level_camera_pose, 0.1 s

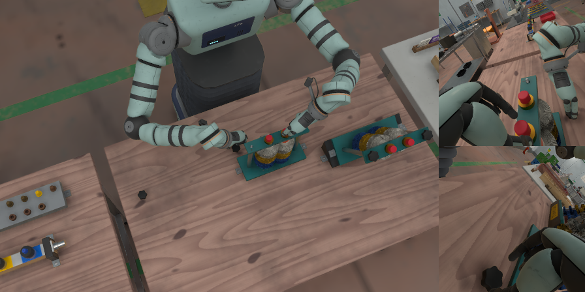R 39 1478 631, 0 100 1, 94 0 35, 28, tips 13 11 104, 13 68 105, 5 36 62. L 199 1296 607, -27 94 21, 62 0 78, 17, tips 13 -19 104, 14 -60 105, 6 -38 54. Base. Camera 1525, -1 92 39, 100 1 0
R510869408500600501594500535028t500500500i500500500m500500500 L550824402473594521562500578017t500500500i500500500m500500500 B500500500

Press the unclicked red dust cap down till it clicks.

L551823403482597514562500578022t499503500i499498500m500500505
